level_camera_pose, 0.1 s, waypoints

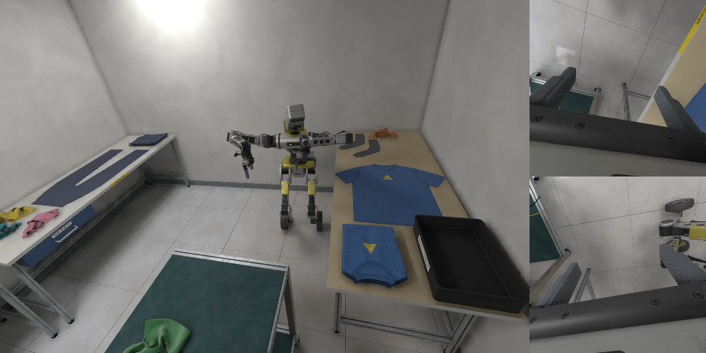R -224 901 1492, 0 100 0, 19 0 98, 110. L 168 900 1457, 0 100 0, 98 0 -19, 110. Base. Camera 1913, -7 54 84, 99 13 0
R444725623500600500519500598110 L542725614500600500598500481110 B500500500

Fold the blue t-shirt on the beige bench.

B617500500
